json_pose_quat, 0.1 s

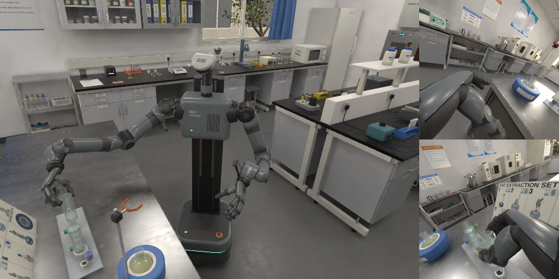R 677 -506 191, 28 71 -64, 93 -36 1, 39, tips 17 19 124, 26 75 125, 6 74 124, -14 42 57. L 562 125 119, 35 -79 -51, -91 -41 -1, 96, tips 17 13 122, 29 -106 124, 6 -107 125, -18 -107 121. Base. Camera 1423 123 887, -88 -6 -46, -9 100 3
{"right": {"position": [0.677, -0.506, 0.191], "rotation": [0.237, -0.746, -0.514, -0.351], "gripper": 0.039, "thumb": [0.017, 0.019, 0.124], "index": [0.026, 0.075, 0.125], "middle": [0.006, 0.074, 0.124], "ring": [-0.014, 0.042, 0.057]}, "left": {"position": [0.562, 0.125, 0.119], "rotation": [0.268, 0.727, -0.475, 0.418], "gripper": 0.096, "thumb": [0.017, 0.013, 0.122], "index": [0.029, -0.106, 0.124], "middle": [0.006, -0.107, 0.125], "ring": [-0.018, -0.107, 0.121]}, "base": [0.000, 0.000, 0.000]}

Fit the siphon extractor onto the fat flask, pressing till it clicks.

{"right": {"position": [0.668, -0.487, 0.225], "rotation": [0.217, -0.774, -0.471, -0.364], "gripper": 0.024, "thumb": [0.021, 0.055, 0.112], "index": [0.024, 0.056, 0.120], "middle": [0.006, 0.057, 0.119], "ring": [-0.013, 0.042, 0.057]}, "left": {"rotation": [0.267, 0.726, -0.475, 0.418]}}
